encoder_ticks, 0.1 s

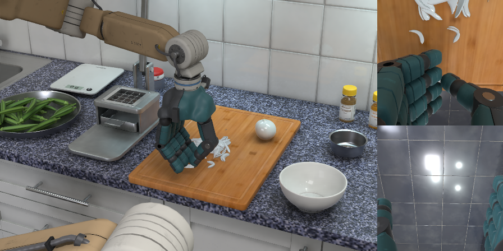R joints 55 15 59 17 -113 -81, 662 -242 1108, 0 0 -100, 0 100 0, 156, tips 0 -96 181, 43 93 184, 14 93 184, -14 93 184, -43 93 184. L joints -10 64 105 -118 87 13, 338 530 989, 0 0 -100, 100 3 0, 0, tips 0 15 180, 43 -8 183, 14 -8 183, -14 -8 183, -43 -8 183. Torso joints 699. Camera 881 -605 1719, -38 80 -46, 91 42 -2
2673,2222,2723,2247,767,1121,156,0,-96,181,43,93,184,14,93,184,-14,93,184,-43,93,184,1938,2776,3247,709,3042,2192,0,0,15,180,43,-8,183,14,-8,183,-14,-8,183,-43,-8,183,699

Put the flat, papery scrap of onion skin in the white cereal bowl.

2673,2222,2723,2246,767,1121,156,0,-96,181,43,93,184,14,93,184,-14,93,184,-43,93,184,1938,2785,3250,720,3042,2195,0,0,12,179,43,-7,184,14,-7,184,-14,-7,184,-43,-7,184,699
